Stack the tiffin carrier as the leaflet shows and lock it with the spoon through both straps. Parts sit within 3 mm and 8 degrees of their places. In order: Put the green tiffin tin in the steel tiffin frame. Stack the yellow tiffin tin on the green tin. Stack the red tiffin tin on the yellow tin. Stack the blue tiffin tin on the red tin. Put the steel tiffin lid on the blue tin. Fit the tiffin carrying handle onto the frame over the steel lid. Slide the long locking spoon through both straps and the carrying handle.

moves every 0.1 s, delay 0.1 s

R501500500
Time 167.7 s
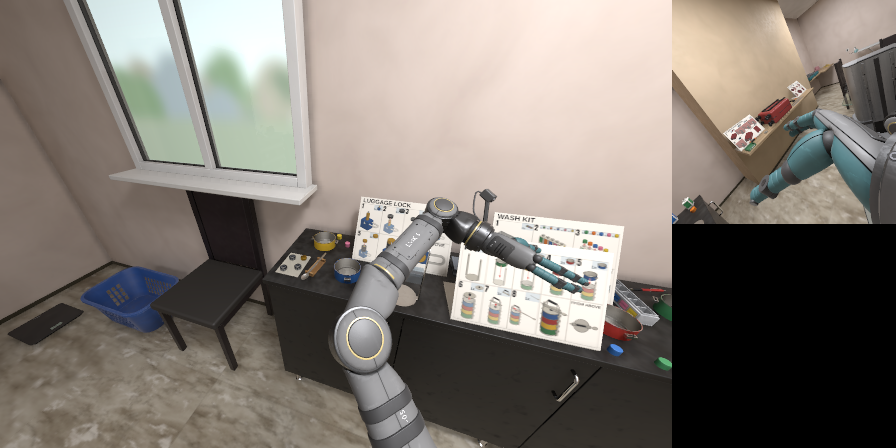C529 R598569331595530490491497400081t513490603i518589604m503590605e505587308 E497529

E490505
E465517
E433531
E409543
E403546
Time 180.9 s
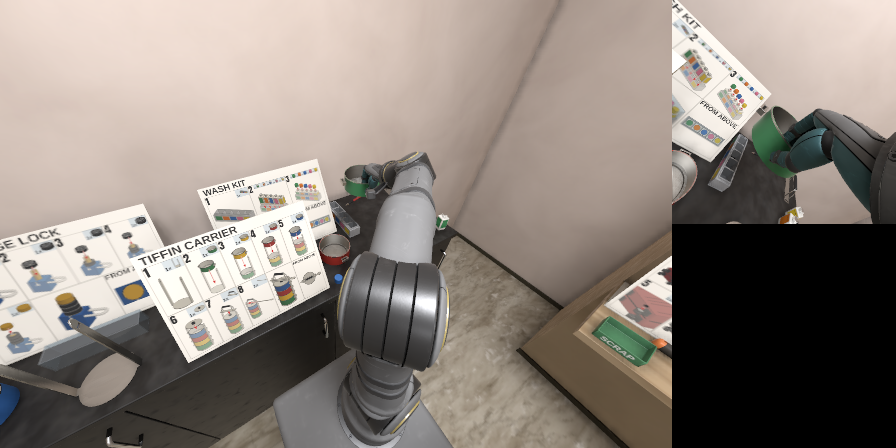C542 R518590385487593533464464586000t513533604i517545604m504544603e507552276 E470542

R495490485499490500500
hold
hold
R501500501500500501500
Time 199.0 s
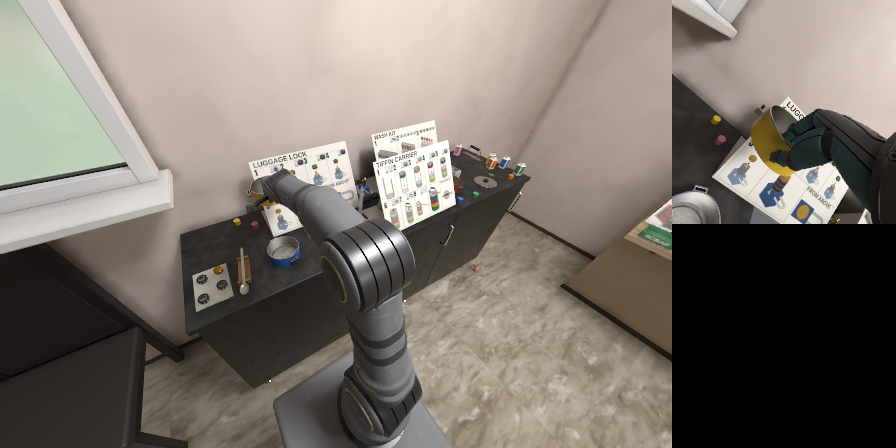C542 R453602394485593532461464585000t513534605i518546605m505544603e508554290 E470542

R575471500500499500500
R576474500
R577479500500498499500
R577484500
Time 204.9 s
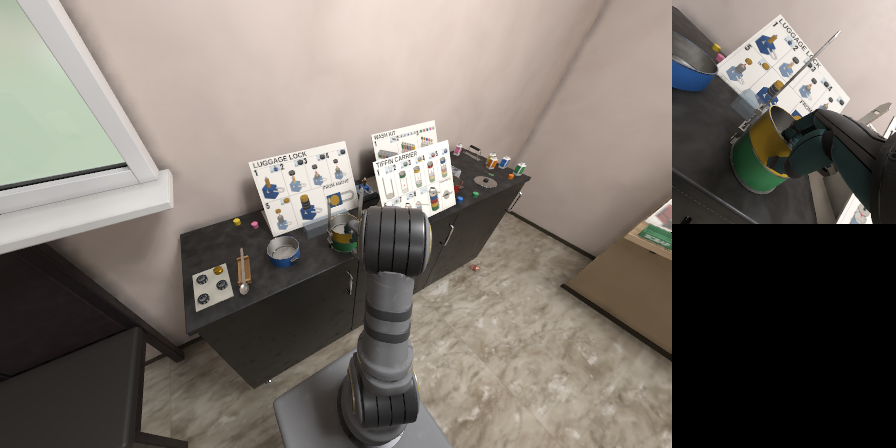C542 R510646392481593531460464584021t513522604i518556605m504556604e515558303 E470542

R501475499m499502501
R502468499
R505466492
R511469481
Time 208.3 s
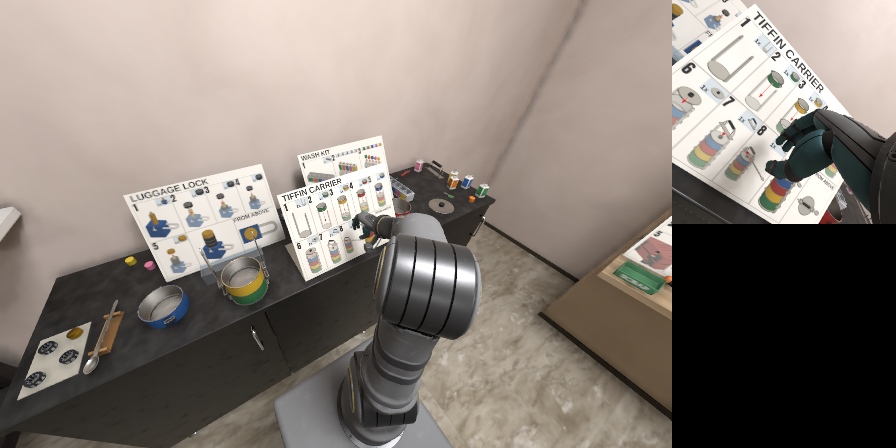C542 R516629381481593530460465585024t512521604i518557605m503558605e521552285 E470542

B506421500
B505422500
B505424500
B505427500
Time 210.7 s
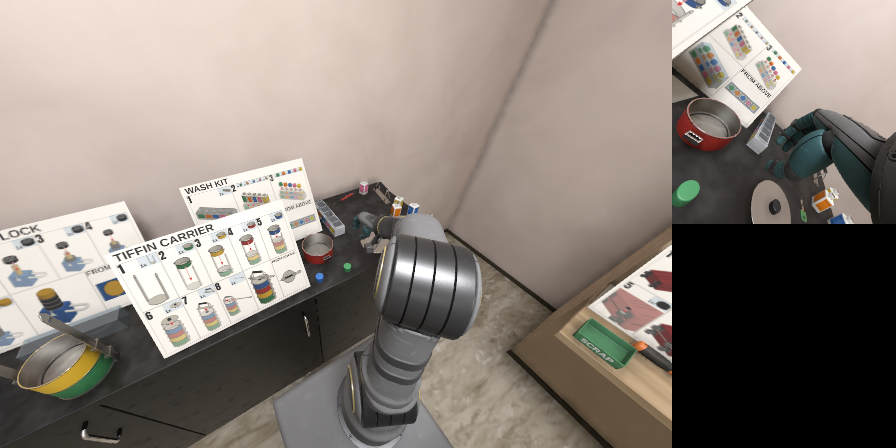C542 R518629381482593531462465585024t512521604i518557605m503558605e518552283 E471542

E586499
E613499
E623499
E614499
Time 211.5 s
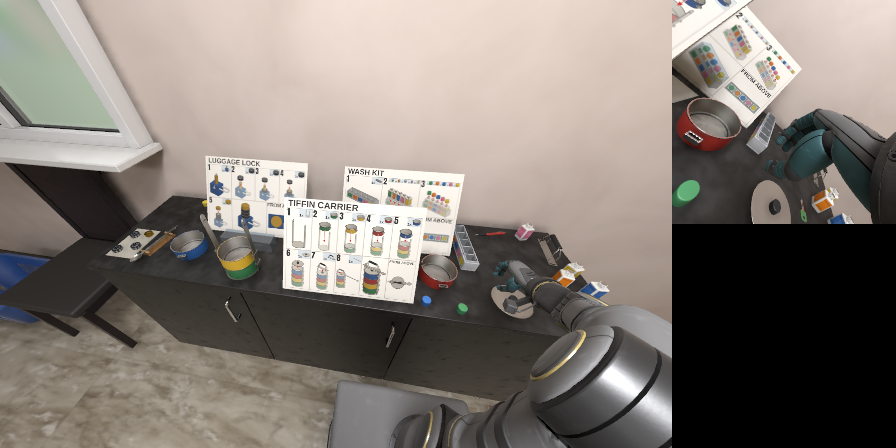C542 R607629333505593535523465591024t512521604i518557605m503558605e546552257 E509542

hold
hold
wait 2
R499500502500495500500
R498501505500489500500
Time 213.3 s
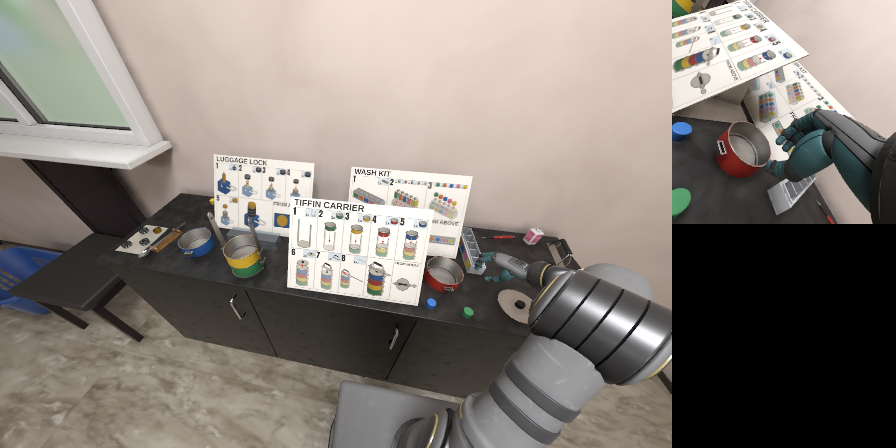C542 R600635347480593530452464580024t512521604i518557605m503558605e565564279 E510542

R493510516501478499500
R493512515501478499500
R494516514501478499500
R495520511500479500500
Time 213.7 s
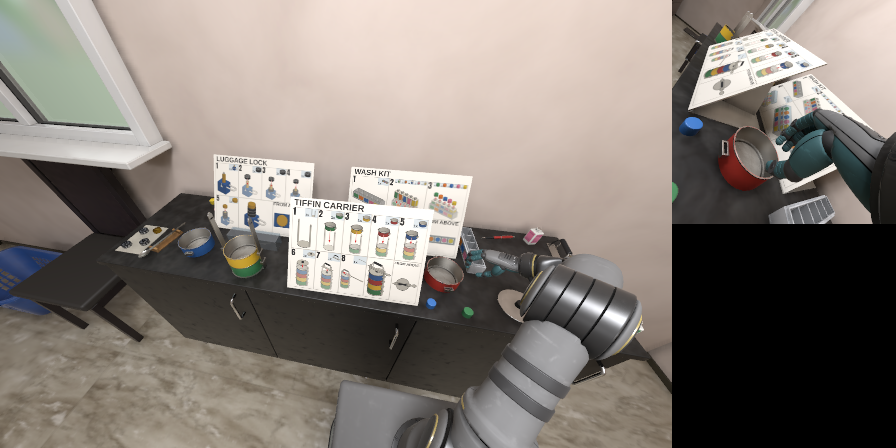C542 R598639352473593525432464564024t512521604i518557605m503558605e571572287 E510542

R497525508500485500500
R499528504
R500521501
hold
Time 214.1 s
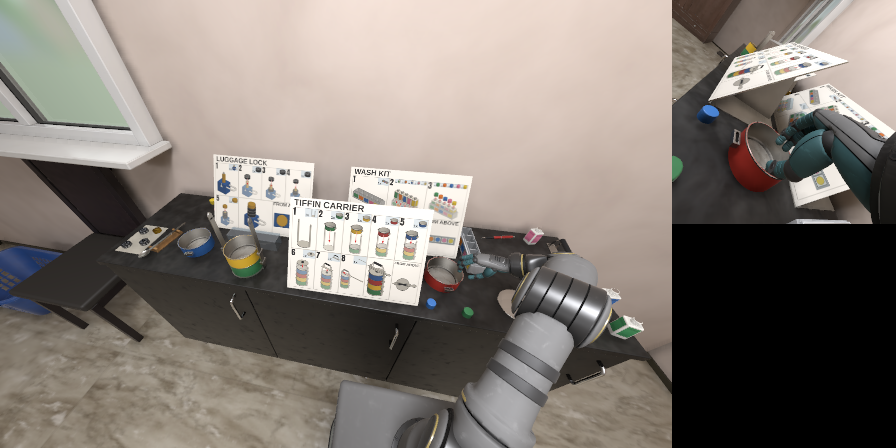C542 R597648354470593521424464554024t512521604i518557605m503558605e576579291 E510542

hold
hold
hold
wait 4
R500509499t500506500i500497500m500495500
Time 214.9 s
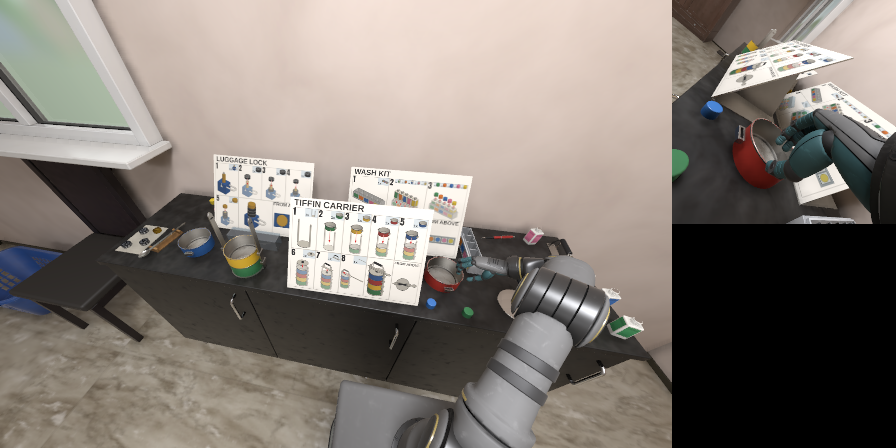C542 R597648353470593521424464555024t512521604i518557605m503558605e576579291 E510542

R500518499
R500525499i500497500m500495500
R500524500i500497500
R500519500t500503499i500499500
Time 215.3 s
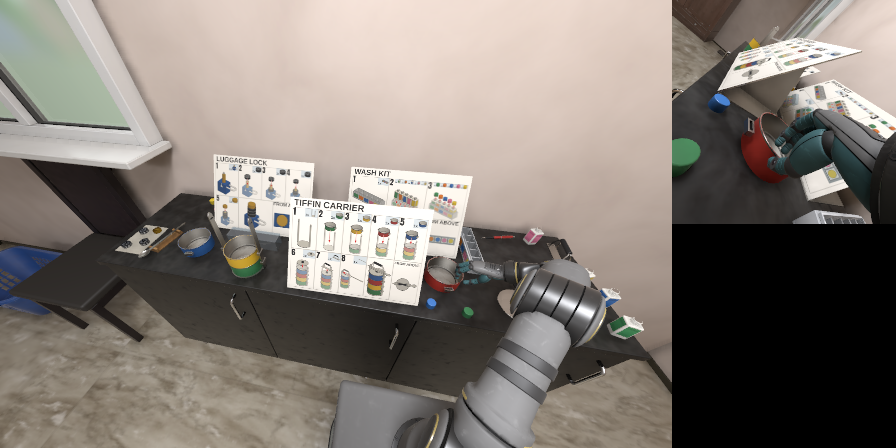C542 R597655353470593521424464555014t513526604i518554605m503552605e577582293 E510542

R500514500t500501500
Rt500503500i500499500m500499500
R500503500t501508498i500495499m500497499
Rt501500500i500501500m500499500
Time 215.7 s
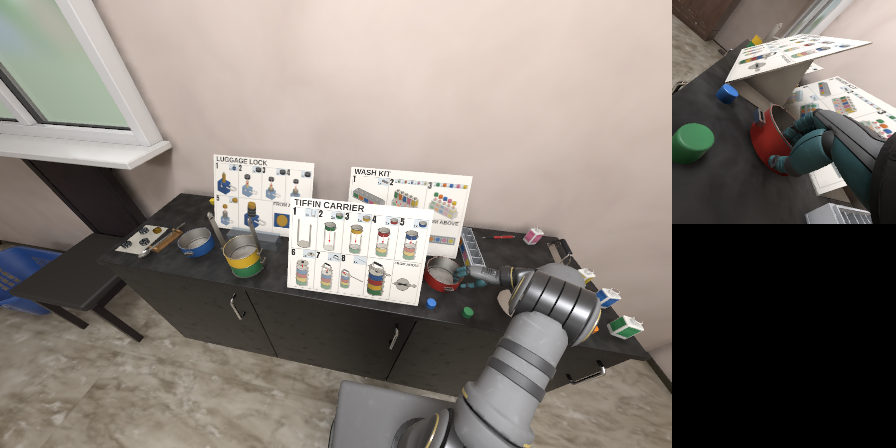C542 R597659353470593521424464555009t513530604i518552605m503551605e578584293 E510542

Rt500497500i500500501m500501500
Ri500501501
Rt500505500i500496500m500494498
Ri500494499
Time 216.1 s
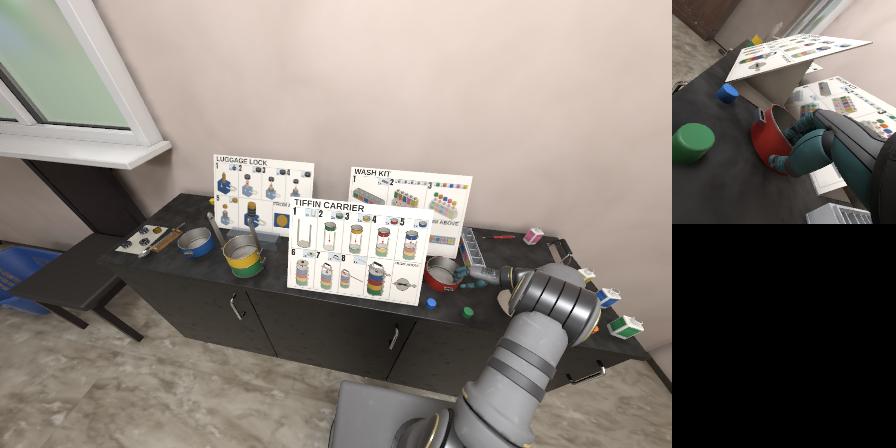C542 R597659353470593521424464555010t513529604i518551605m503550605e578584293 E510542

Rt501508500i500494499m500493498
Rt501505499i500493498m500494498
Rt501508498i499493498m500493498
Rt501512497i499493498m501493497
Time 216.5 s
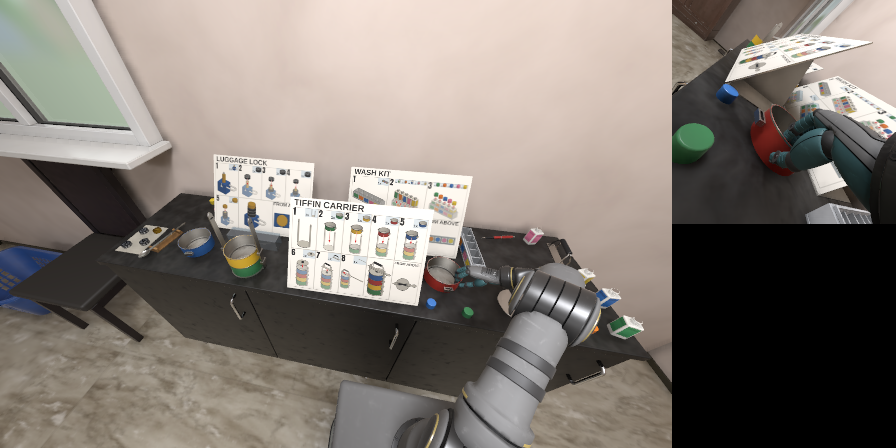C542 R597659353470593521424464555001t514532605i518547605m503545604e578584293 E510542

Rt501515495m501492496
Rt501516494m501492495
Rt500515494
hold
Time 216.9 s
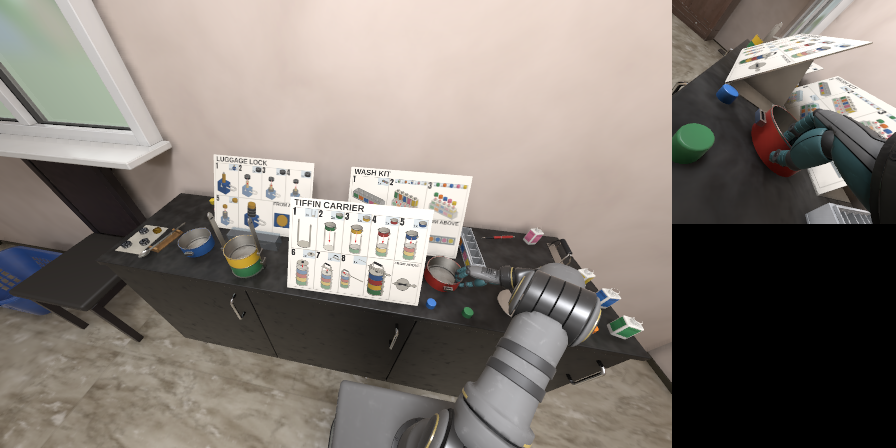C542 R597659353471593521424464555000t514534605i518547605m504545604e578584293 E510542

hold
R500487500
R500474500
R500459499
R500451497e488479491
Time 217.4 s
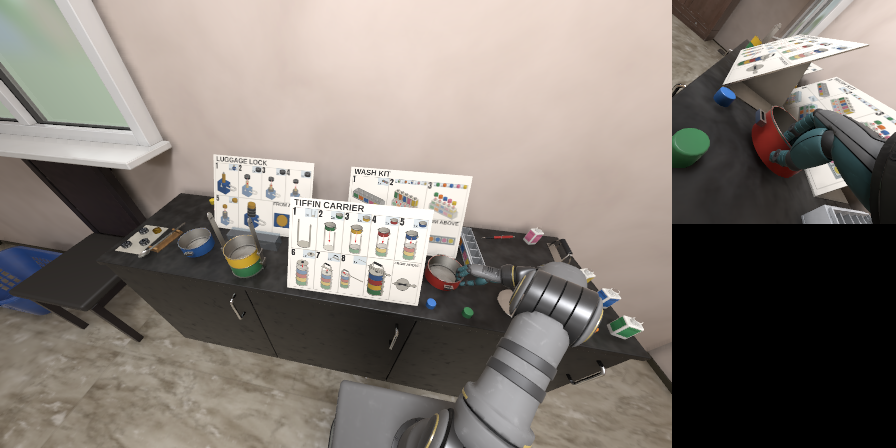C542 R597654353471593521424464555000t514534605i517547605m504545604e577580292 E510542

R501444495e486478489
R500439493
R500437491
R499437488
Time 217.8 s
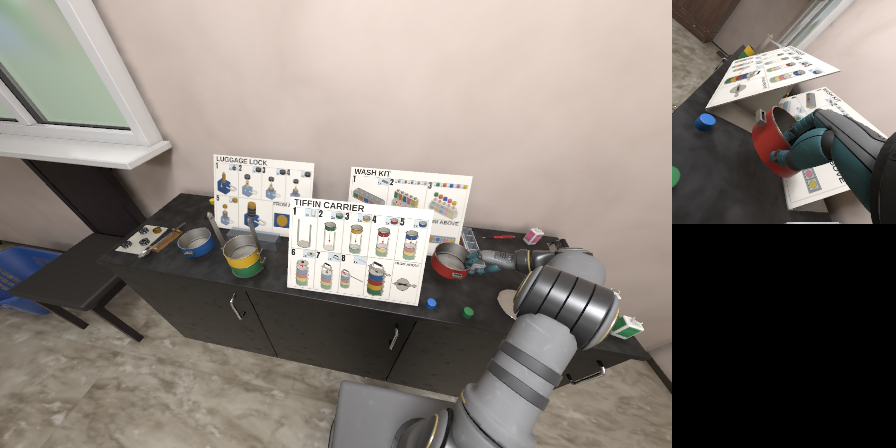C542 R597634351471593521424464555000t514534605i517547605m504545604e572572287 E510542

R499438486
R497438484
R496439483
R495442482
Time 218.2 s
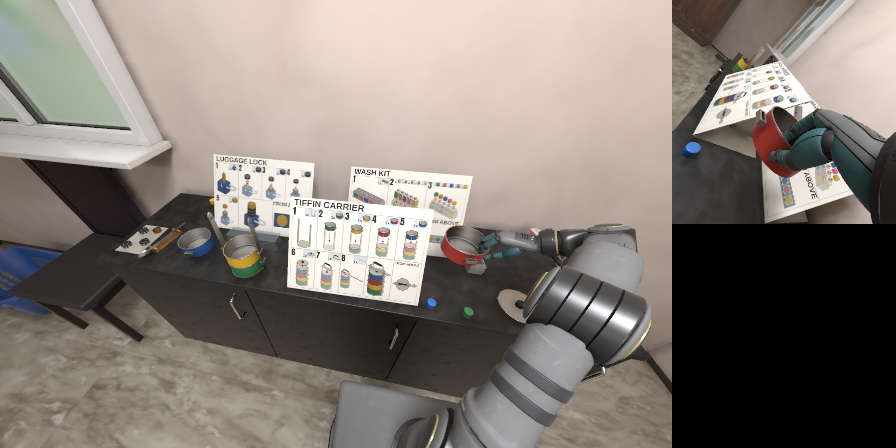C542 R596613346471593521424464555000t514534605i517547605m504545604e568565281 E510542

R496450485
R497462488
R498477494
R499490497
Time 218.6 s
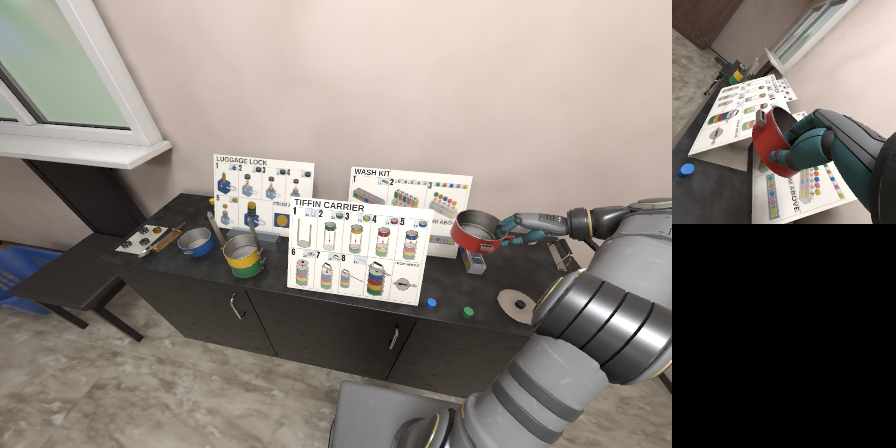C542 R595596341471593521424464555000t514534605i517547605m504544604e565562277 E510542

hold
hold
hold
hold
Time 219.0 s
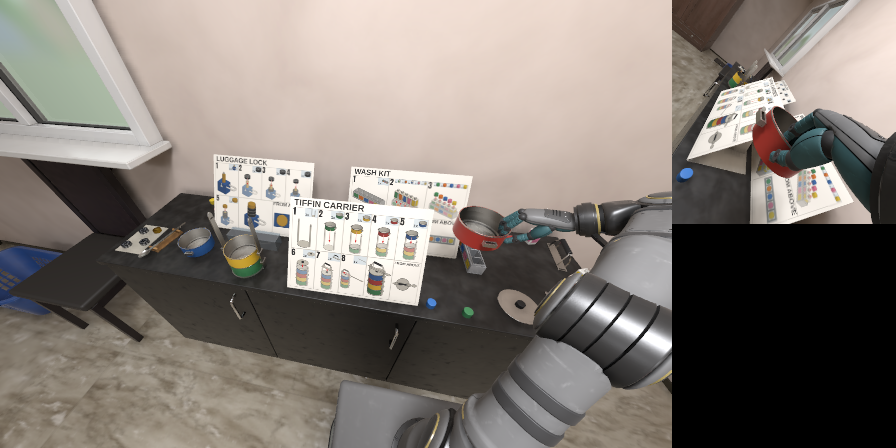C542 R595595341471593521424464555000t514534605i517547605m504544604e565562276 E510542

hold
R500500501
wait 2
B500501500
B499506500
B498513500
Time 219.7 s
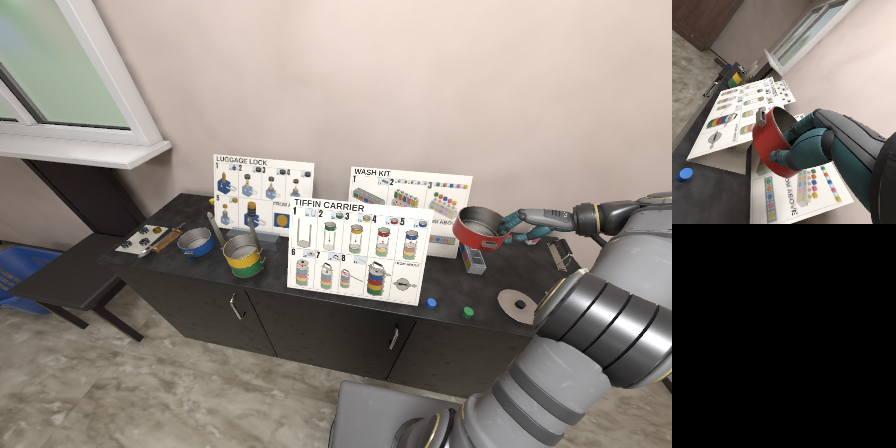C542 R595595341471593521424464555000t514534605i517547605m504544604e564562277 E510542

B497521500
B496528500
B494535500
B493542500
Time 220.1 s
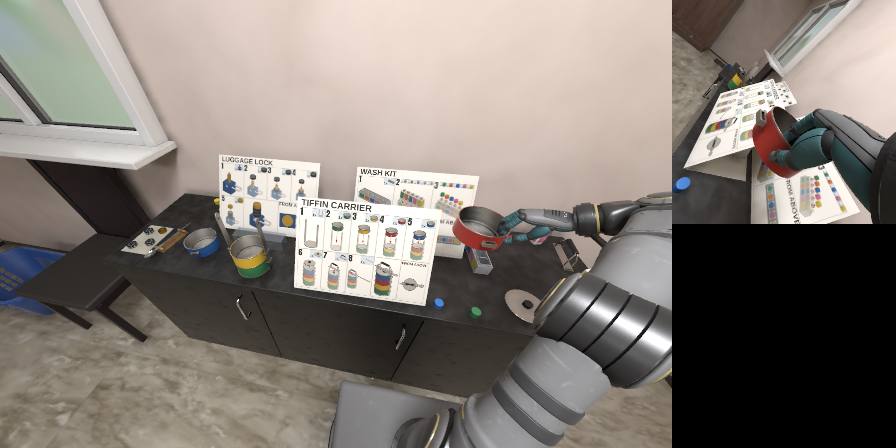C542 R595595341470593521424464555000t514534605i517547605m504544604e563562277 E510542

B492548500
B492553500
B491558501
B490563501
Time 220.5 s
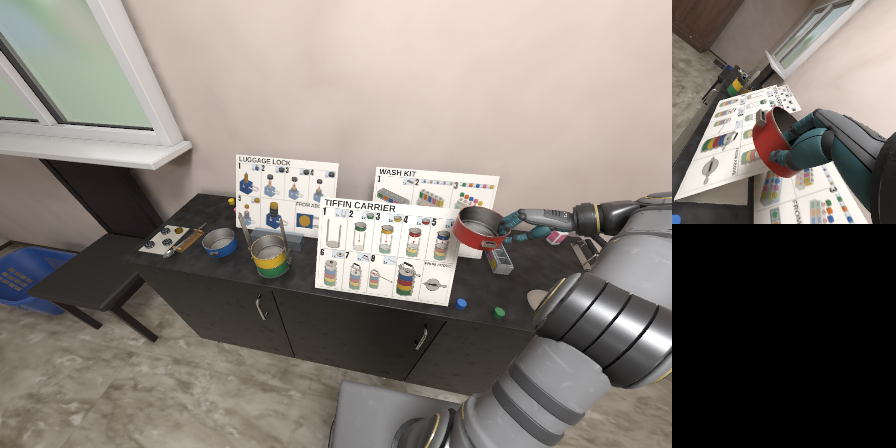C542 R595595341470593521424464555000t514534605i517547605m504544604e562562277 E510542

B489568500
B488571500
B488574500
R500500500 B488576501
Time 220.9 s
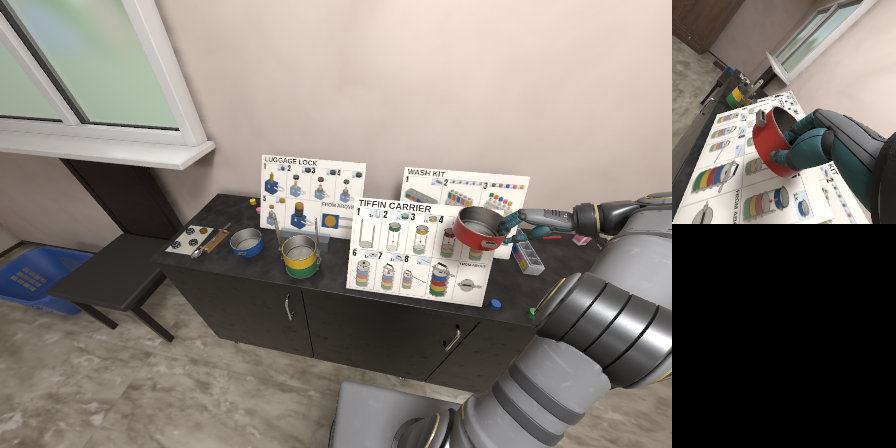C542 R595595341471593521424464555000t514534605i517547605m504544604e561562277 E510542

B488578500
B487579500
B487579500
B487578501
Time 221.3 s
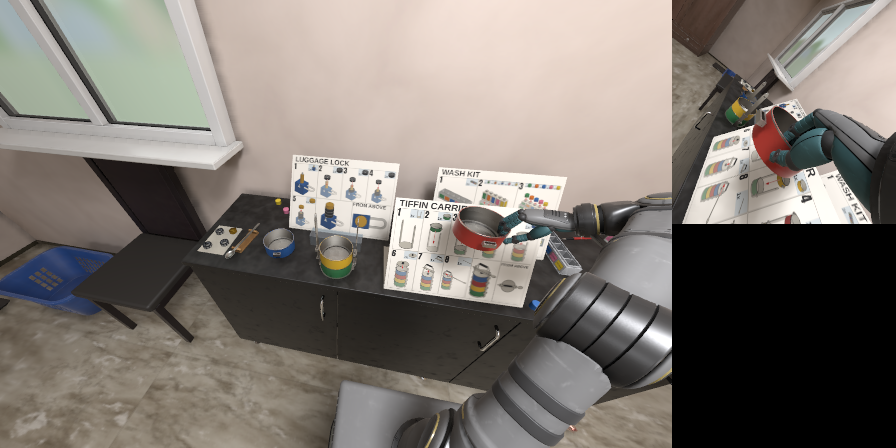C542 R595595341471593521424464555000t514534605i517547605m504544604e561562277 E510542

B488576501
B488574500
B489572500
B489569500
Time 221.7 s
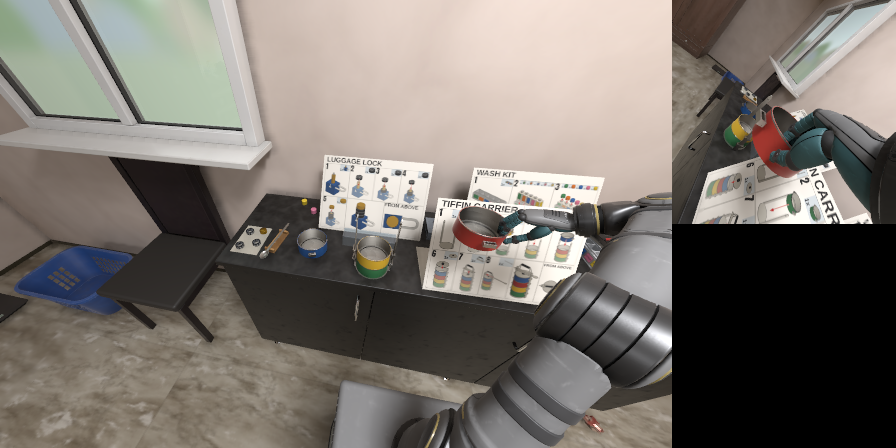C542 R595595341471593521424464555000t514534605i517547605m504544604e562562277 E510542

B490565500
B490560500
B491555500
B492549500
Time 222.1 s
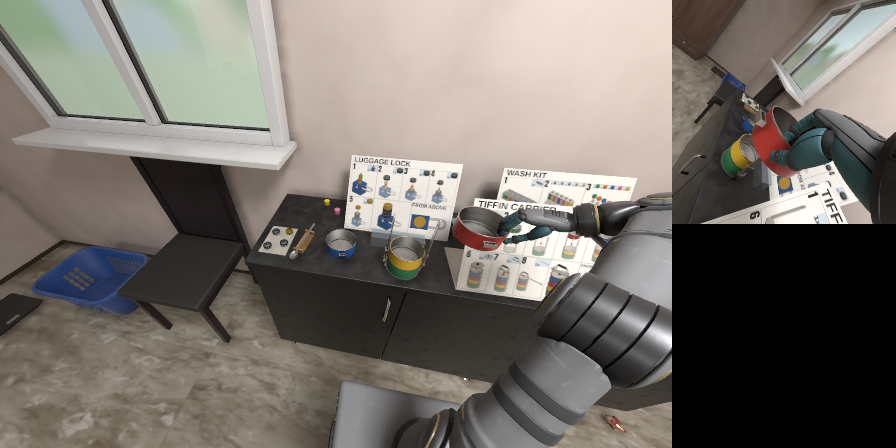C542 R595595341471593521424464555000t514534605i517547605m504544604e563562277 E510542

B493544500
B494537501
B495530501
B496523500
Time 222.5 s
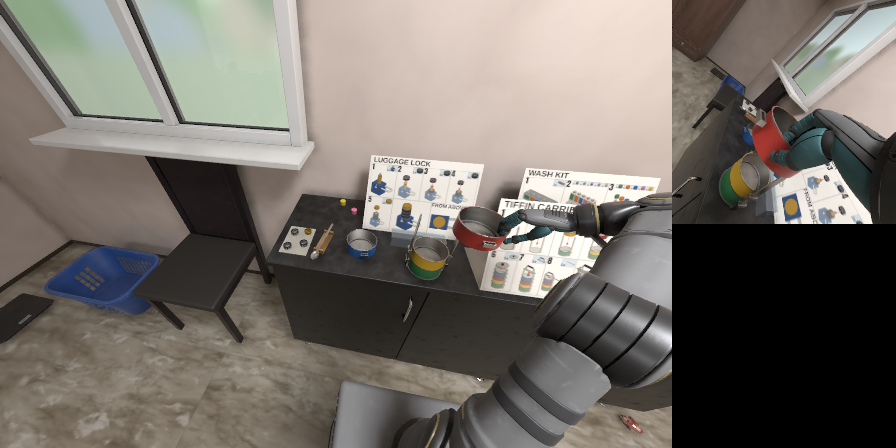C542 R595595341471593521424464555000t514534605i517547605m504545604e564562277 E510542

B498516500
B499508500
hold
hold
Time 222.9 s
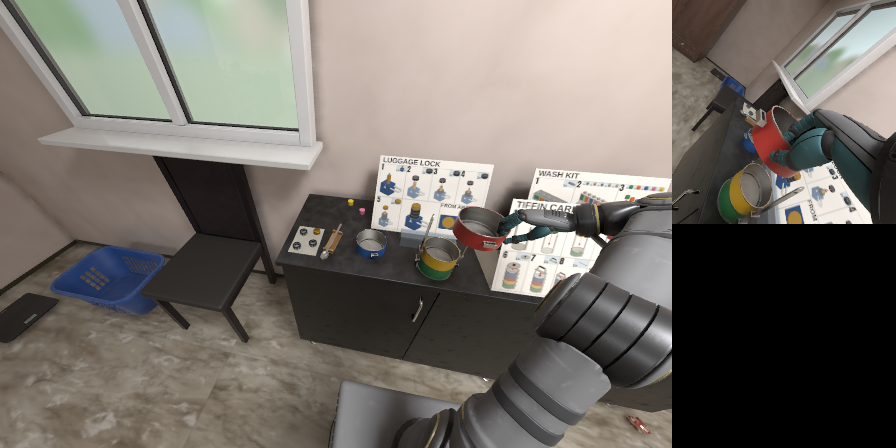C542 R595595341471593521424464555000t514534605i517547605m504544604e566562276 E510542

hold
hold
R499499502500501500500
R496496512500507500500
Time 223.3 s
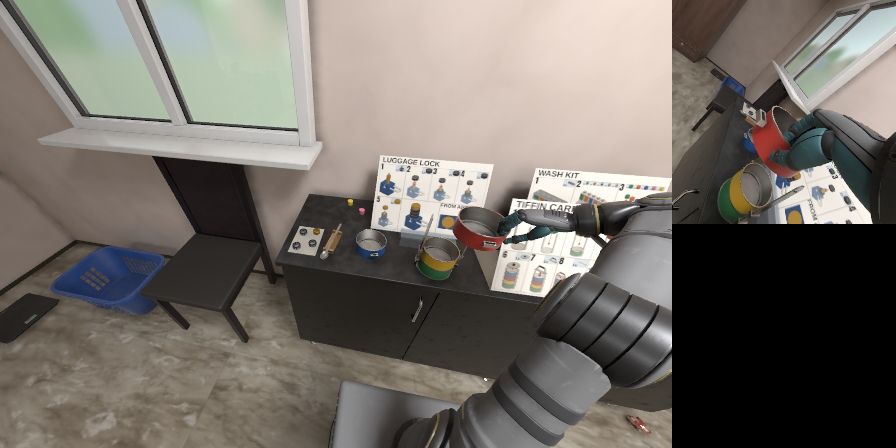C542 R595595341471593521425464555000t514534605i517547605m504544604e565562277 E510542

R492493522500514500500
R488491530500521500500
R486492530500526500500
R486493527501529500500
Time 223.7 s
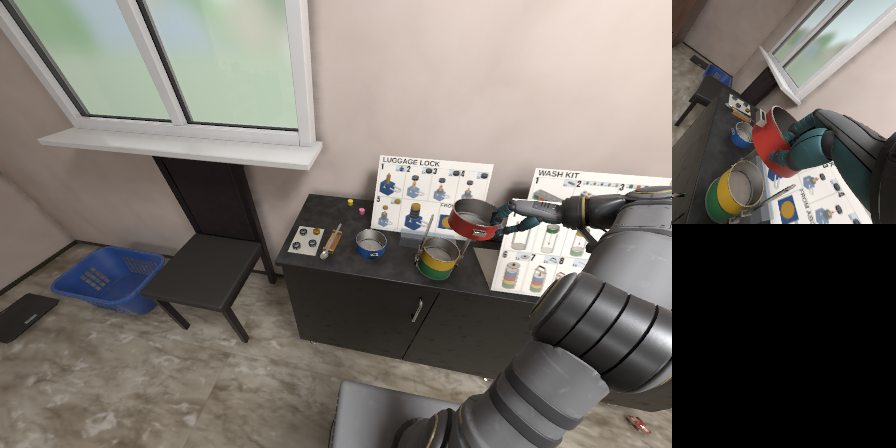C542 R592593350476593526438465570000t514534605i517547605m504544604e560559274 E510542

R487493523501530500500
R488494520501530500500
R489495517500531500500
R489497515500531500500
